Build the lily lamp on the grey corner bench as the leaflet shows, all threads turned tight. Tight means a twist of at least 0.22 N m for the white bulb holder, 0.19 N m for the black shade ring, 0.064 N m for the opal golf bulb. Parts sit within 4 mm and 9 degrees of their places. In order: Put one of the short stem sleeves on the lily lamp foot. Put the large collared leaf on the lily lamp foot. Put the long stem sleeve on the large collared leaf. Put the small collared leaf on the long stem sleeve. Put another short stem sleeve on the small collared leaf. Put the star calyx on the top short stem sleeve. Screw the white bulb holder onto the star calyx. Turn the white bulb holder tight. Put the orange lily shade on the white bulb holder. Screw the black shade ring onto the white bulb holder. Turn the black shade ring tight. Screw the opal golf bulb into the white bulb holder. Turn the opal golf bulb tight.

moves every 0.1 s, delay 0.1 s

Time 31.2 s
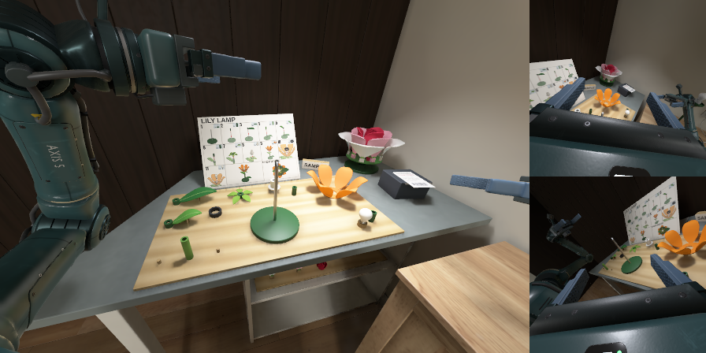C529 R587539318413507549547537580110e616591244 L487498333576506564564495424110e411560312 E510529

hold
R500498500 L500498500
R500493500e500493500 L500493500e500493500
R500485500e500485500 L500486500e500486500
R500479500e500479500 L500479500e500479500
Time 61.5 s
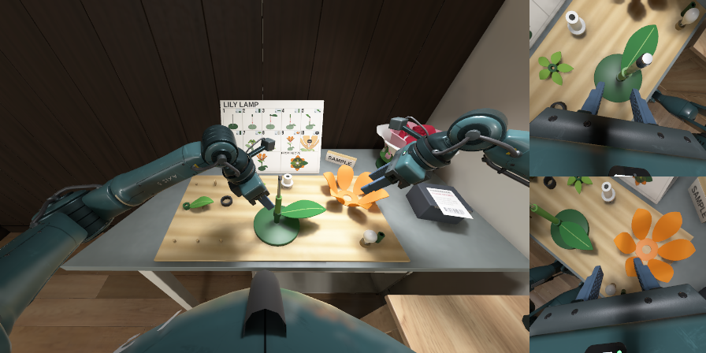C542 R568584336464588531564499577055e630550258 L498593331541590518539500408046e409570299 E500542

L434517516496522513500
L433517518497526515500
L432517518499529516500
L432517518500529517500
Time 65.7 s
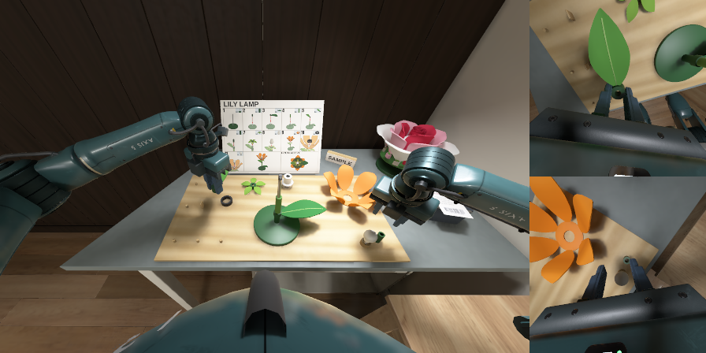C542 R582604320523596517557501418042e627557263 L467590338500600501592500461021e404549302 E500542

R504522493499520501500 L530481492500449499500e519478512
R502520497500508501500 L530481492500449500500e520480511
R501512499500502500500e501501497 L532480491500449500500e523476511
R501504500e500500499 L534478490500449500500e526476509
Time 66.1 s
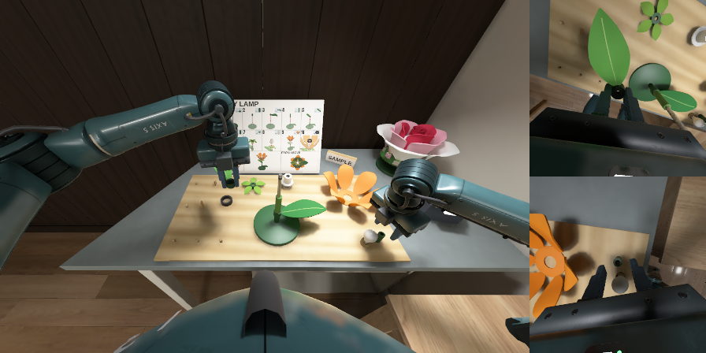C542 R583612317524597509534500406042e626560262 L478583335501600501597499524021e410543306 E500542

L538475489500449499500e531479510
L543473488500451499500e535472508
L546474488500461500500e540469506
L544479488500473500500
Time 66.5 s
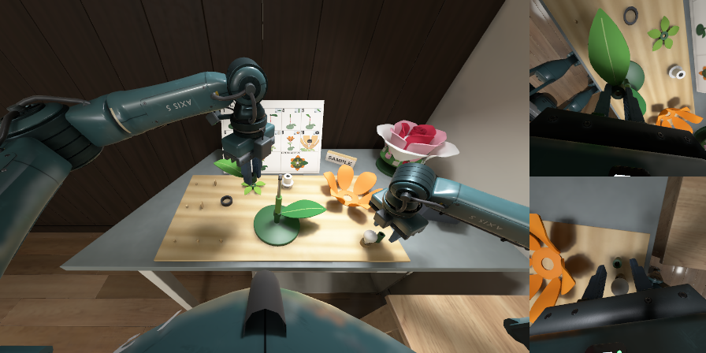C542 R583613317525596509534500406042e626560262 L496572330501600501550499586021e427529310 E500542

L535490490500485499500
L524500493500494499500
L512503497
L504502499
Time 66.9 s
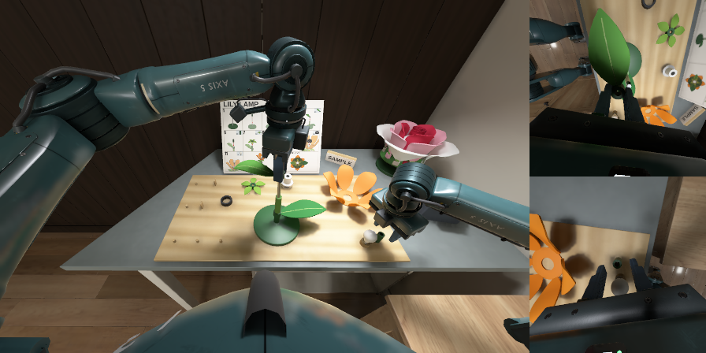C542 R583613318525596509534500406042e626560262 L509568326501600501533499594021e436526311 E500542

hold
hold
L499501506501501501500
L498502512
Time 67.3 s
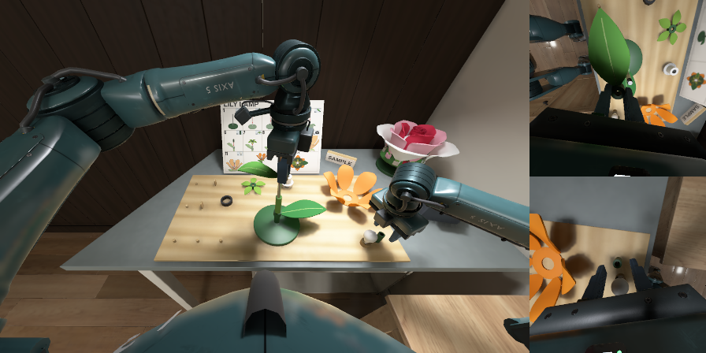C542 R583613318525596509534500406042e626560262 L510569327501600501534499594021e437526311 E500542

L498502514501501501500
L497502512501501501500
L498502507
L500503503
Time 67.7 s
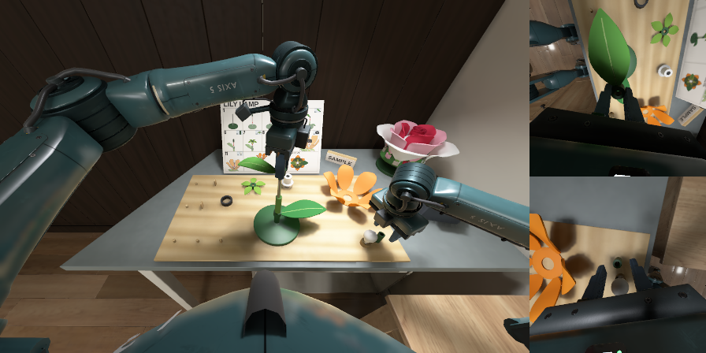C542 R583613318525596509534500406042e626560262 L509570332499600502535498594021e438527311 E500542

L500504501501500500500
L500504500
L500504500
L500504500
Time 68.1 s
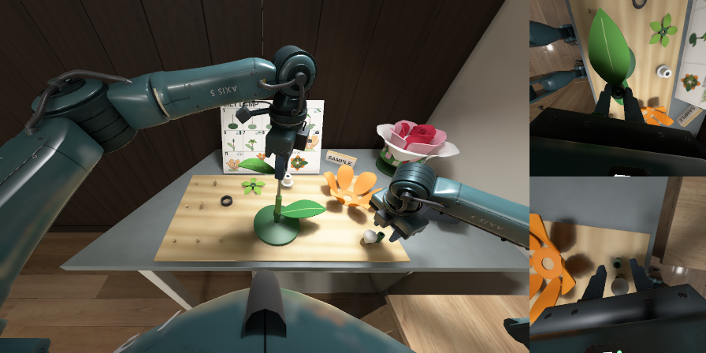C542 R583613318525596509534500406042e626560262 L509571332499600503535497594021e438527311 E500542

L500504500
L500504500
hold
hold
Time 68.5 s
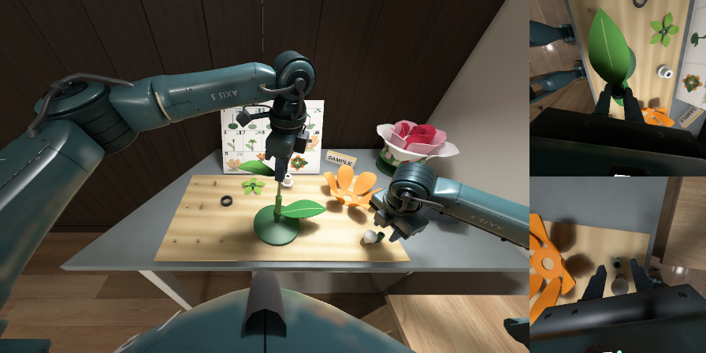C542 R583613318525596509534500406042e626560262 L509573332499600503535497594021e438528312 E500542

hold
R501508501 L500515500
R501516502 L500530500
R502521502 L500539499
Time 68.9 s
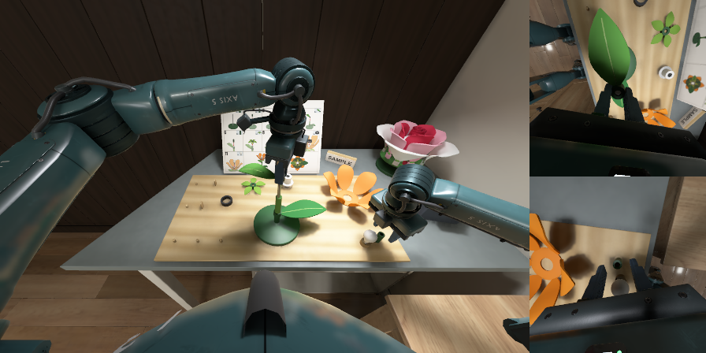C542 R584616318525596509534500406042e626561262 L509579332499600503535497594021e437531312 E500542

R501520502500500501500 L500537499
R501517501 L500529499
R500513500500500500469 L500518499
L500508500
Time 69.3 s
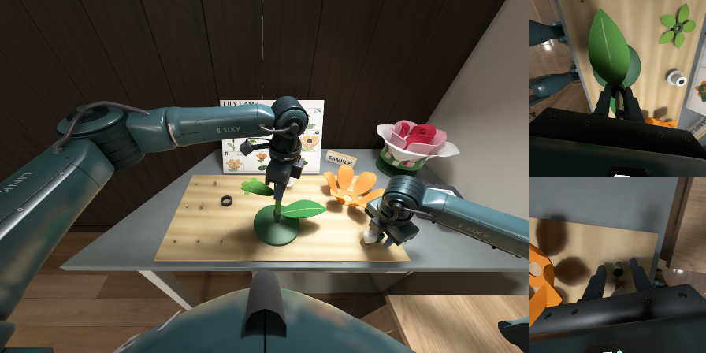C542 R584623318524597509534501406042e626563262 L509590332499600503535497594021e437536312 E500542

R500503499
R500500500
hold
hold
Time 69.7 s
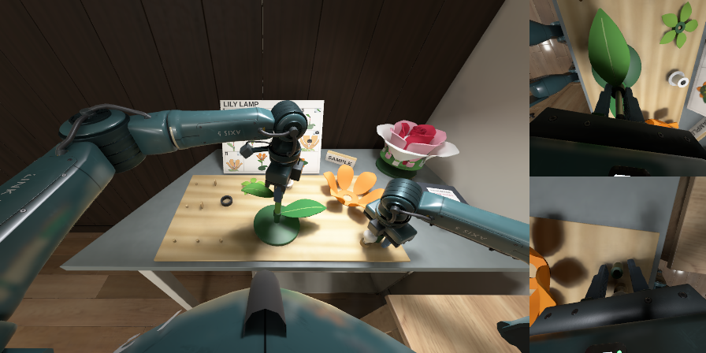C542 R584624318524597509534500406026e625563262 L509591332499600503535497594021e437537313 E500542

hold
hold
L500501499500501500523
R500500500500500500493
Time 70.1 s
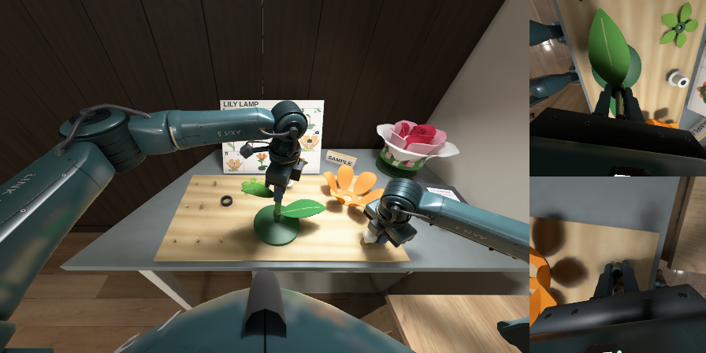C542 R584624318524597509534500406017e625563262 L509591332499600503535497594021e437537313 E500542

hold
hold
hold
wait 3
R500489500 L500489501
